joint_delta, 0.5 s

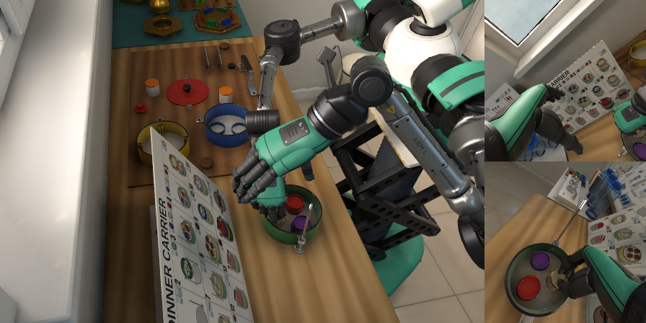R joints 92 -4 -85 69 91 -63 -7, 449 222 59, -14 -9 -99, 17 98 -11, 7, tips 16 34 124, 24 56 126, 6 56 125, -10 43 56, -22 42 51. L joints 95 69 -45 106 78 -98 30, 505 334 315, 0 0 -100, -100 0 0, 96, tips 15 12 123, 21 -106 124, 4 -106 125, -13 -107 122, -28 -104 102. Torso joints 199. Base. Camera 646 716 802, -15 -66 -74, -98 19 2

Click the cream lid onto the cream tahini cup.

R494568465629409602570493t502514496i497489496m500496498r500499500l500500500 L497501499500499503500500 T501 B500500500
